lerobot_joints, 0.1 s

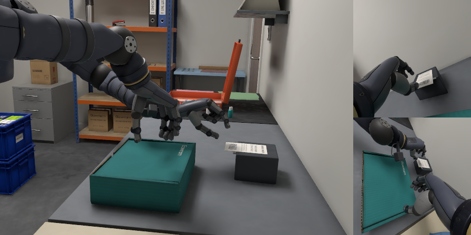R joints 84 40 -92 98 78 -51 14, 562 -85 157, -5 -2 -100, 67 74 -5, 55, tips 15 12 124, 21 82 126, 4 82 125, -13 83 122, -27 84 110. L joints 47 28 -68 83 -33 -50 98, 720 119 122, 73 -7 -68, -69 -9 -72, 14, tips 15 -26 124, 15 -67 125, 6 -43 74, -10 -40 66, -21 -39 59. Torso joints 719. Base. Camera 708 -821 386, -12 96 -24, 99 13 3
{"right_j1.pos": 83.6, "right_j2.pos": 39.7, "right_j3.pos": -92.0, "right_j4.pos": 97.9, "right_j5.pos": 77.6, "right_j6.pos": -51.1, "right_j7.pos": 14.1, "right_grip.pos": 58, "right_thumb_x.pos": 15.2, "right_thumb_y.pos": 11.6, "right_thumb_z.pos": 124.4, "right_index_x.pos": 20.5, "right_index_y.pos": 82.1, "right_index_z.pos": 125.6, "right_middle_x.pos": 4.0, "right_middle_y.pos": 81.9, "right_middle_z.pos": 125.4, "right_ring_x.pos": -12.8, "right_ring_y.pos": 82.7, "right_ring_z.pos": 121.6, "right_little_x.pos": -27.4, "right_little_y.pos": 84.1, "right_little_z.pos": 109.5, "left_j1.pos": 47.0, "left_j2.pos": 27.7, "left_j3.pos": -68.1, "left_j4.pos": 82.9, "left_j5.pos": -33.1, "left_j6.pos": -49.6, "left_j7.pos": 98.4, "left_grip.pos": 14, "left_thumb_x.pos": 14.9, "left_thumb_y.pos": -26.3, "left_thumb_z.pos": 124.1, "left_index_x.pos": 15.1, "left_index_y.pos": -66.9, "left_index_z.pos": 125.4, "left_middle_x.pos": 6.2, "left_middle_y.pos": -43.4, "left_middle_z.pos": 74.1, "left_ring_x.pos": -9.6, "left_ring_y.pos": -40.1, "left_ring_z.pos": 65.8, "left_little_x.pos": -21.2, "left_little_y.pos": -39.2, "left_little_z.pos": 59.5, "t1.pos": 718.6, "forward.pos": 0.0, "left.pos": 0.0, "turn_left.pos": 0.0}

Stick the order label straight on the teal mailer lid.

{"right_j1.pos": 82.3, "right_j2.pos": 43.5, "right_j3.pos": -90.5, "right_j4.pos": 99.6, "right_j5.pos": 83.1, "right_j6.pos": -48.7, "right_j7.pos": 1.2, "right_grip.pos": 57, "right_thumb_x.pos": 15.1, "right_thumb_y.pos": 11.7, "right_thumb_z.pos": 124.4, "right_index_x.pos": 20.5, "right_index_y.pos": 81.9, "right_index_z.pos": 125.6, "right_middle_x.pos": 4.0, "right_middle_y.pos": 81.3, "right_middle_z.pos": 125.3, "right_ring_x.pos": -12.8, "right_ring_y.pos": 82.9, "right_ring_z.pos": 121.6, "right_little_x.pos": -27.3, "right_little_y.pos": 83.4, "right_little_z.pos": 109.4, "left_j1.pos": 46.9, "left_j2.pos": 26.7, "left_j3.pos": -68.3, "left_j4.pos": 81.5, "left_j5.pos": -34.1, "left_j6.pos": -49.2, "left_j7.pos": 99.0, "left_grip.pos": 14, "left_thumb_x.pos": 14.4, "left_thumb_y.pos": -26.4, "left_thumb_z.pos": 124.3, "left_index_x.pos": 14.8, "left_index_y.pos": -67.0, "left_index_z.pos": 125.3, "left_middle_x.pos": 6.1, "left_middle_y.pos": -43.3, "left_middle_z.pos": 74.1, "left_ring_x.pos": -9.7, "left_ring_y.pos": -40.2, "left_ring_z.pos": 65.2, "left_little_x.pos": -21.4, "left_little_y.pos": -39.2, "left_little_z.pos": 58.9, "t1.pos": 718.6, "forward.pos": 0.0, "left.pos": 0.0, "turn_left.pos": 0.0}
